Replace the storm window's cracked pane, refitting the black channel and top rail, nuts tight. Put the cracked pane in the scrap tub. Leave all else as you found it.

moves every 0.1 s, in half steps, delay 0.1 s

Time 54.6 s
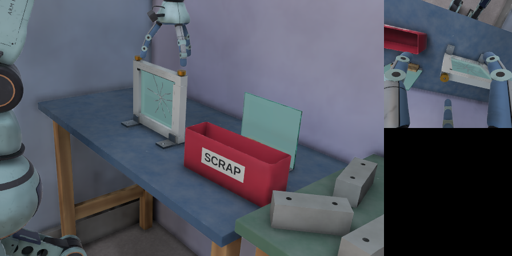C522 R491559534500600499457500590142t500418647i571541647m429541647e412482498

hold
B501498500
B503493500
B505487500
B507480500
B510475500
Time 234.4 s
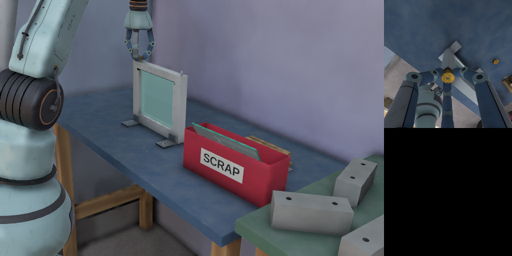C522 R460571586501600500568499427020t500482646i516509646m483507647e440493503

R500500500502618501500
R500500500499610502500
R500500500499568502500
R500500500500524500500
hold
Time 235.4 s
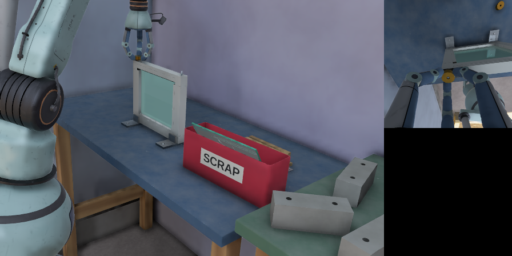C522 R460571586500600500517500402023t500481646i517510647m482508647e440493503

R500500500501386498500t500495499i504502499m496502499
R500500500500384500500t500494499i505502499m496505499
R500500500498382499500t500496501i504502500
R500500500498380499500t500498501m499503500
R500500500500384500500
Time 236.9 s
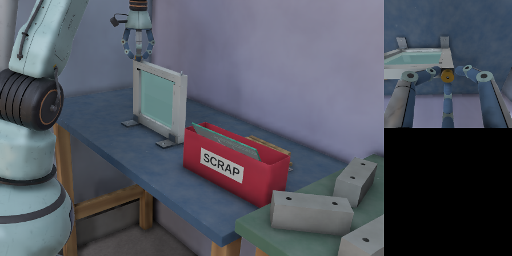C522 R460571586500600500463500593034t500475647i522513647m478513646e440493503

R500500500500382500500
R500500500500382500500
R500500500501384498500
R500500500501384498500
R500500500498382499500
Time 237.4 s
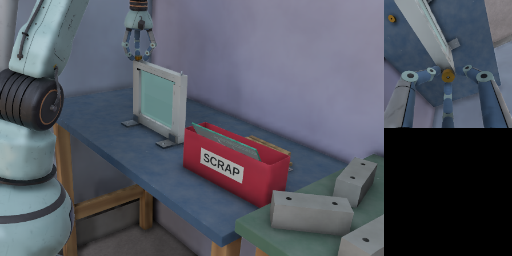C522 R460571586500600500400500507034t500475647i522513647m478513646e440493503

R500500500498382499500
R500500500500380500500t500505500i496497500m504498500
R500500500501382498500
R500500500501392498500t500505500i496497500m504498500
R500500500500434500500t500505500i495498500m504498500
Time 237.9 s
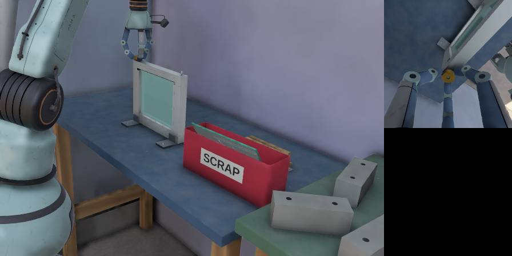C522 R460571586501600500447500415026t500480647i519510647m481511646e440493503

R500500500500474500500t500505500i495498500m504498500
Rt500503500i498499500m504498500
Rt500503499i497497498m503498499
R500500500500508500500t500507496i491494495m508495496
R500500500500544500500t500511494i486491492m513493493
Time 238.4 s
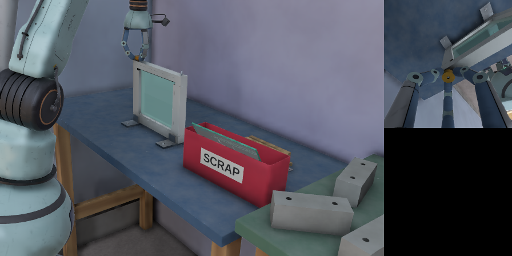C522 R460571586501600500455500410022t500482647i517510647m483510647e440493503

R500500503500582500500t500512494i485491492m513492492
R502500501499600502500t500511495
R500500500502602501500i485492492
R500500500500602500500
R500498500500602500500m511492494
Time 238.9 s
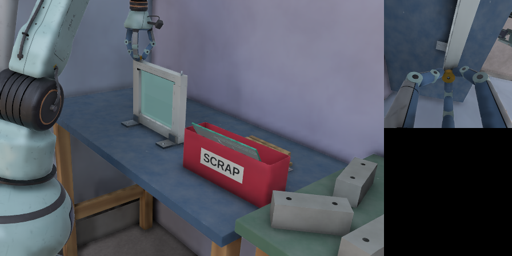C522 R461571586500600500402500479020t500483646i516509646m485510646e440493503

R500498500500602500500
R500498500502602501500
R500500500502600501500
R500500500500604500500
R500498500499604502500
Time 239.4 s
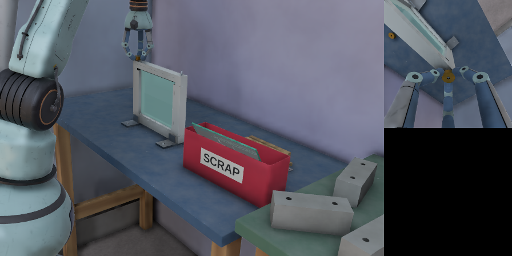C522 R461571586501600500427501568020t500483646i516509646m484510646e440493503

R498498499500602503500
R498500499502602501500
R498498499500604500500
R500498500500604500500
R499500502500602500500
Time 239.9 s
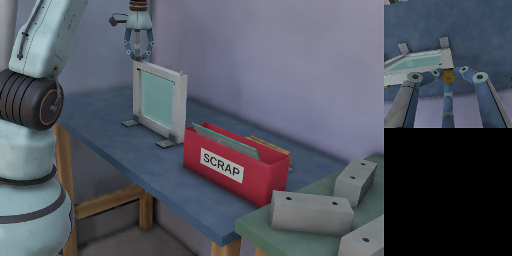C522 R460571586501600500516500599020t500483646i516509646m484510646e440492503

R497498500500602500500
R497498500502602501500i486493493m512492493
R500498500502602501500
R500498500502604501500
R499498502499602502500
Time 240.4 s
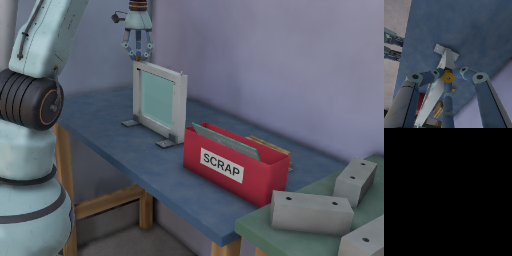C522 R460571586501600500591499542020t500483646i516510646m484509646e440492503

R499498502499602502500
R499498502500602500500
R499498502501604498500
R499498502500604500500
R500498500502602501500
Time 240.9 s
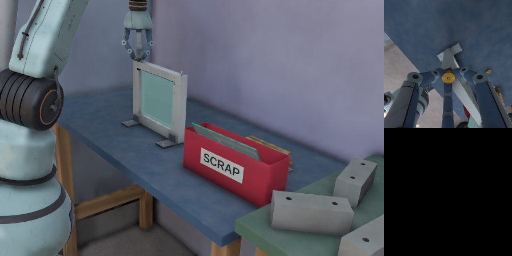C522 R460571586500600500586499449020t500483646i516510646m484510646e440493503

R500498500502602501500
R499498502500604500500
R499498502500604500500
R500498500500594500500
R500498500500558500500
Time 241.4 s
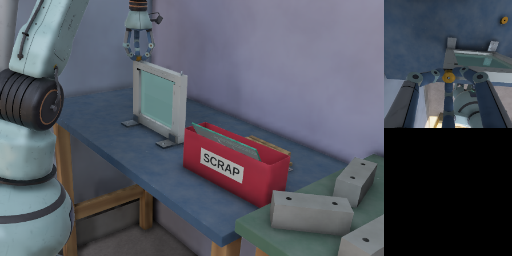C522 R460571587500600500508500400021t500483646i517508647m485511646e440493503

R500498500500520500500m511489493
Ri484495492m510488493
hold
R500500500i483496492m510487493
hold
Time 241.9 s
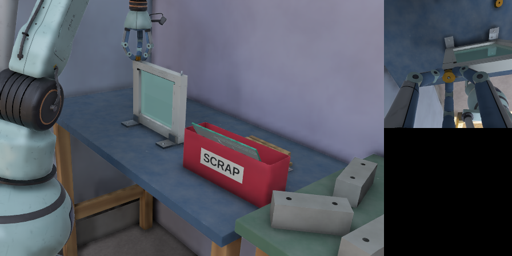C522 R460571587501600500499500400021t500483646i517508646m485511646e440493503

hold
hold
Ri483496493
Rt500509496i486495493m510491494
R500498500500500500500t500504499i493499498m504495498
R501498498500498500500t500499500i501500500m499500500
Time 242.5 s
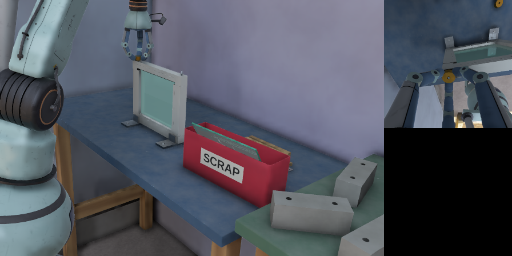C522 R460571587501600500500500400021t500483646i517509647m485511646e440493503

R501498498500498500500t500497500i502501500m498501500
R501500498500498500500t500496500i504502500m496502500
R501500498500472500500t500494500i504503500m494502500
R500500500500436500500i503503500m495501500
R500500500500416500500
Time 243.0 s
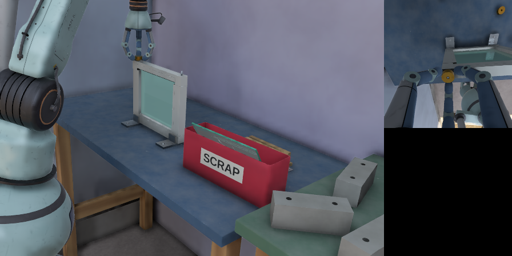C522 R460571586501600500525500403033t500476647i522511647m479513646e440493503

R500500500500412500500
R500500500500412500500
R500500500498410499500t500503500i497499500m501499501
R500500500498436499500t500506500i495498500m503498501
R500500500500472500500
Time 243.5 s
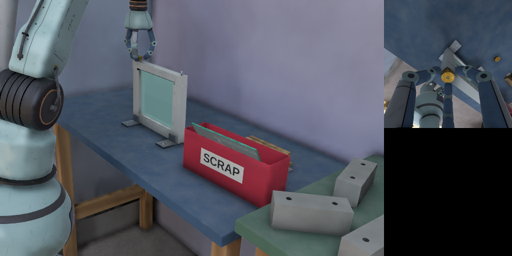C522 R460571586501600500585499448031t500477647i520512647m479513647e440493503

Rt500506500i495497500m505497500
Ri495497500m505497500
Rt500501500i495497500m505497500
Rt500503499i498499499m501499499
Rt500507497i493496496m506496496
Rt500512495i488493493m511493494
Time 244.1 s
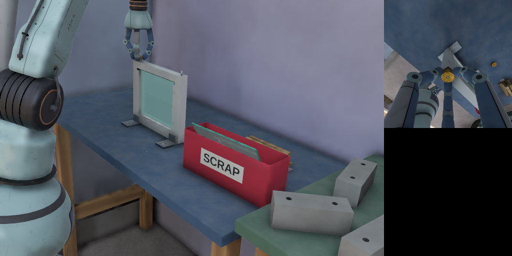C522 R460571586501600500587499450023t500481648i517510647m483510647e440493503

Rt500514494i485491492m514491493
hold
hold
R500500500500518500500m513492493
R500500500500534500500t500509496i490494495m509494496
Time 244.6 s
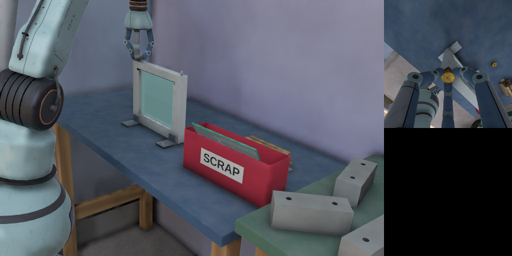C522 R460571586500600500584500445021t500482647i516509647m484510646e440493503

R500500500500538500500
R500500500500538500500
R500500500500540500500
R500500500500540500500
R498500499500538500500
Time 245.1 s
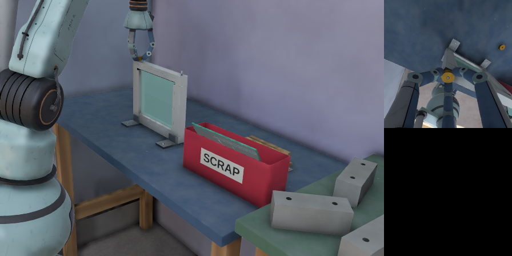C522 R460571586500600500558500418021t500482647i516509647m484510647e440493503

R498500499500538500500
R500500500500538500500t500510496i488494495m510493495
R500500500500538500500t500511495i487494494m510492494
R500500500500538500500
R500500500500538500500i486494493m510491494
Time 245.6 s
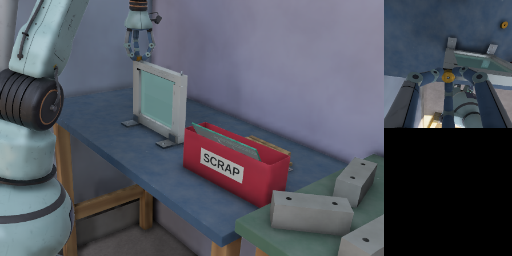C522 R460571586501600500524500403021t500482647i517508647m485511647e440493503

R500498500500524500500i485495493m510490494
Rt500512494i483495492m510489493
Rm510488493
hold
Rt500512495i483495492
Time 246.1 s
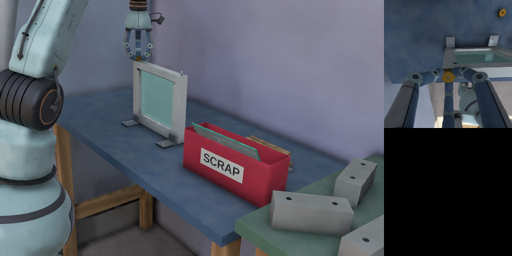C522 R460571586501600500514500401021t500482647i517508647m485511646e440493503

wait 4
Rt500517491i476491486m517484488
R501498498500502500500t500522488i471489482m522481484
R501498498500510500500i471488481m522481483
R500496500500518500500m522481483
R500496500500522500500
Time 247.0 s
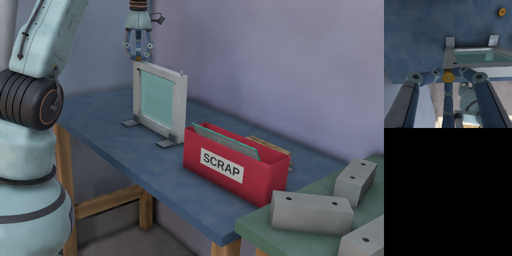C522 R460571586501600500510500400019t500483647i516508646m485510646e440493503

R500498500500522500500
hold
R498496499500504500500
hold
Rt501522488i471489482
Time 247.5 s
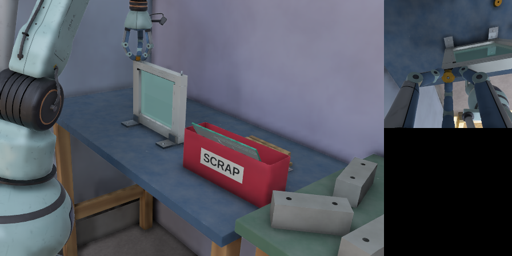C522 R460571586501600500498500400019t500483647i516508646m485510646e440493503

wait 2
R501498498500498500500t500511495i484494492m512490493
Rt500499500i500499500m501500500
R501496498500498500500t500498500i502501500m498501500
R501498498500492500500t500496500i503502500m496502500
R500500500500452500500t500494499i505504499m494502499
